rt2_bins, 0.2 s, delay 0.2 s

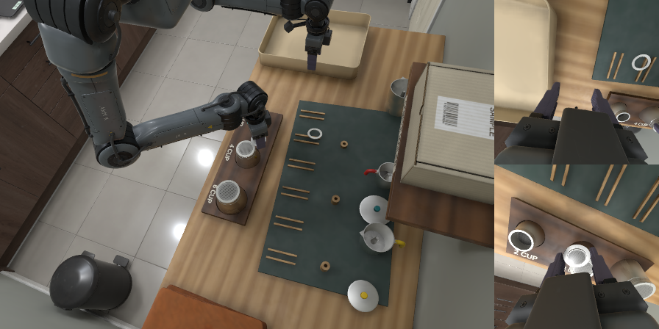R 207 -74 111, -1 -1 -100, 59 -81 0, 50. L 307 249 167, 0 0 -100, 1 -100 0, 62. Base. Camera 454 -540 970, -26 38 -89, 93 34 -13

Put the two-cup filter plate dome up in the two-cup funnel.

0 119 166 124 128 128 128 128 128 128 128 128 128 128 86 128 128 128
